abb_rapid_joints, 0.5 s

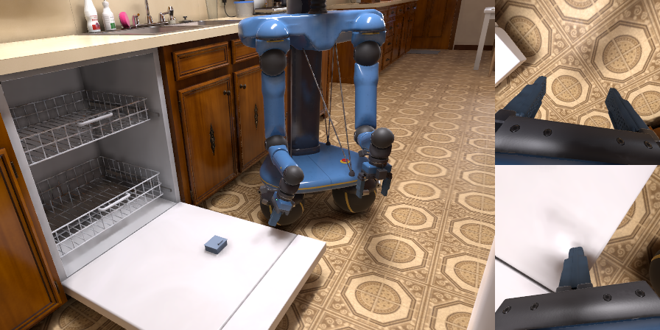R joints 4 -3 99 -22 -98 -95, 398 -323 207, -8 -37 -93, -100 5 6, 0. L joints -20 17 100 5 -114 21, 494 46 330, 0 -8 -100, 2 100 -8, 94. Torso joints 120. Camera 1552 -644 1024, -89 18 -42, 22 97 -5
T_ROB_R: MoveAbsJ [4.4,-3.3,99.1,-22.1,-98.0,-95.0], vmax, fine, tool0;
T_ROB_R: g_MoveTo 0.0;
T_ROB_L: MoveAbsJ [-20.1,16.5,99.6,4.7,-114.3,20.7], vmax, fine, tool0;
T_ROB_L: g_MoveTo 94.0;
Set_torso [119.6];

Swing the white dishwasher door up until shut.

T_ROB_R: MoveAbsJ [-17.8,-2.1,87.4,-27.8,-96.8,-90.8], vmax, fine, tool0;
T_ROB_R: g_MoveTo 0.4;
